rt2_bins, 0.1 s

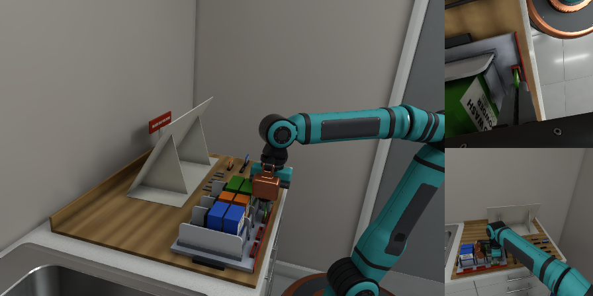R 412 86 69, 3 10 -99, -96 28 0, 3. Base. Camera 560 901 554, -1 -93 -36, -100 -1 6

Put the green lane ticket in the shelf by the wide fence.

0 128 129 126 128 128 128 255 128 128 128
